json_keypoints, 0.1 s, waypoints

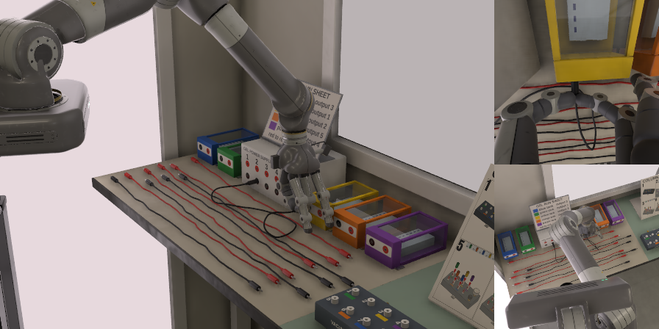R 640 128 822, 3 -6 -100, 34 -94 7, 0, tips 0 -14 159, 30 95 176, 0 8 160, -30 95 176. Base. Camera 294 -1493 1590, 13 92 -36, 99 -14 -1
{"arm": {"points": [635.7, 135.5, 941.6, 636.2, 137.3, 821.2, 643.0, 118.5, 822.6], "thumb": [0.0, -13.5, 158.8], "index": [30.3, 95.1, 176.4], "middle": [0.0, 8.0, 160.5], "ring": [-30.3, 95.1, 176.5]}, "base": [0.0, 0.0, 0.000]}

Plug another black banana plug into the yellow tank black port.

{"arm": {"points": [645.1, 142.8, 945.2, 646.3, 144.9, 824.8, 653.1, 126.2, 826.2], "thumb": [0.0, -4.5, 153.8], "index": [30.3, 95.0, 176.5], "middle": [0.0, -3.2, 153.9], "ring": [-30.3, 95.0, 176.5]}}
